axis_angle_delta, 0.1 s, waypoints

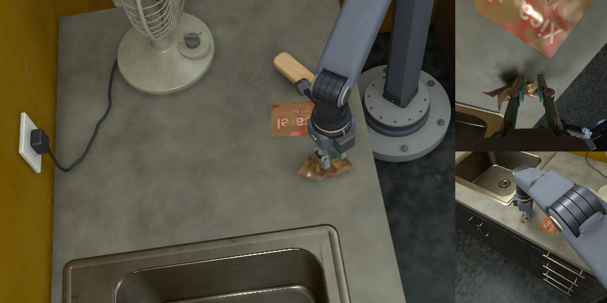R 631 200 16, 0 0 -100, -95 32 0, 22. Camera 1110 552 1171, -28 -39 -88, -63 76 -14

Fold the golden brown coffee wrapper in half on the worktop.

position: 0.0 -0.1 -0.3; rotation: 0.21 0.94 -0.28 0.2; gripper: 1.4
